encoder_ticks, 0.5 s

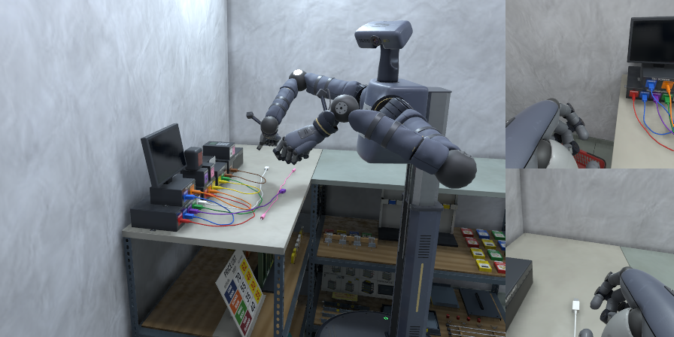R joints 104 38 -127 108 -110 113 12, 495 -355 152, 35 -41 -84, -46 -86 23, 14, tips 17 26 107, 17 68 108, 6 44 74, -10 40 66, -21 39 59. L joints 132 109 -109 134 -95 69 -122, 400 358 289, 17 -47 -87, -94 -34 0, 15, tips 17 -26 106, 17 -69 108, 6 -43 74, -10 -40 66, -21 -40 59. Torso joints 768. Base. Camera 459 1606 636, 4 -96 -29, -100 -4 0
3234,2482,598,3279,797,3333,2189,14,17,26,107,17,68,108,6,44,74,-10,40,66,-21,39,59,3555,3293,804,3572,962,2837,657,15,17,-26,106,17,-69,108,6,-43,74,-10,-40,66,-21,-40,59,768,0,0,2048

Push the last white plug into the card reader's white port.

3234,2480,599,3276,799,3333,2188,14,17,26,107,17,68,108,6,44,74,-10,40,66,-21,39,59,3554,3297,804,3572,961,2837,655,15,17,-26,106,17,-69,108,6,-43,75,-10,-40,66,-21,-40,59,768,0,0,2007
